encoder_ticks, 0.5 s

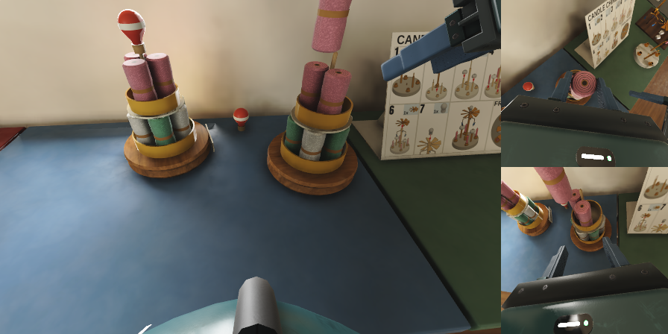R joints 117 64 -68 131 -84 87 52, 386 -188 303, 67 25 -70, 34 -94 -1, 66. L joints 121 8 -78 70 -80 72 20, 511 -111 382, 45 -54 -71, -77 -64 0, 45. Torso joints 260. Base. Head 1 43. Camera 112 2 393, 73 2 -68, 2 -100 0
3384,2777,1277,3536,1088,3039,2635,66,3427,2137,1162,2844,1143,2865,2276,45,260,0,0,2048,2063,2538

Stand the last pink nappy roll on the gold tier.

3384,2777,1278,3536,1088,3038,2636,66,3400,1980,1149,2611,1129,2835,2180,41,260,0,0,2048,2062,2538
